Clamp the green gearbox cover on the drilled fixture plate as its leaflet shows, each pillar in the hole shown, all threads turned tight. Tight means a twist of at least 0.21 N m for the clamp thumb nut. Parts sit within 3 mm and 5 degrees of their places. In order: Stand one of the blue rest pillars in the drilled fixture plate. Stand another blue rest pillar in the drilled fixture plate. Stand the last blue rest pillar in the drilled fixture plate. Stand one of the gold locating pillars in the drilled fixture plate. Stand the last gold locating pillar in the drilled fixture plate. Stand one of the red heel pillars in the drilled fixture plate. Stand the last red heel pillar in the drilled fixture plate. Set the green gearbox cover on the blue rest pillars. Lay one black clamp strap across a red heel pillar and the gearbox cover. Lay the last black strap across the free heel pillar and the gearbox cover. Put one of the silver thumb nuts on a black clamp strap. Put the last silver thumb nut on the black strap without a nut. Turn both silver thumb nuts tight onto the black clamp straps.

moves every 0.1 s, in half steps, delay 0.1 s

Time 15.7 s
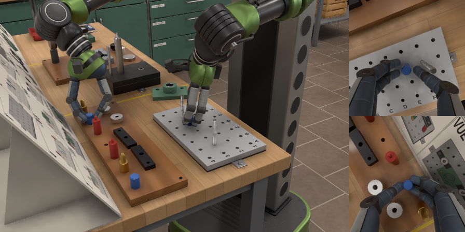C529 R443611447502593463400500494010t500486646i512514647m488513647e475533531 L503611443476597494495505600024t500521646i512480647m488480647e580541485

L501460502
L501446502
R501498502 L500440500
R501494502 L497440492497498502500
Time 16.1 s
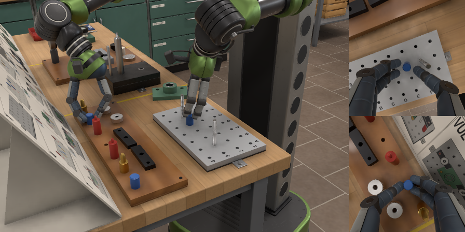C529 R443611447502593463400500494010t500487646i512514647m488513646e475533531 L503605443476597494495505600023t500521646i512481646m488480647e580541486

R501486502 L491448482494496506500
R500472500 L482462459490494511500
R504458500 L473478437487490517500
R518454496 L462496413484486519500
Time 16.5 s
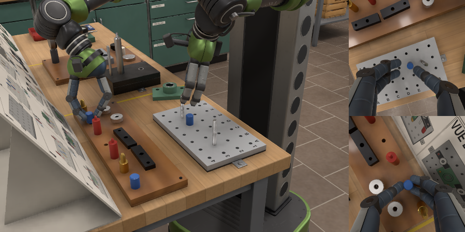C529 R443610447502593463400500494010t500487646i512514647m488513646e476533532 L501596440474596491493507599023t500521646i512481646m488480647e580541486

R539458490 L455508396484484519500
R568470481 L449512388486484516500
R595482474 L447512385491484512500
R615492469 L446512383497484507500
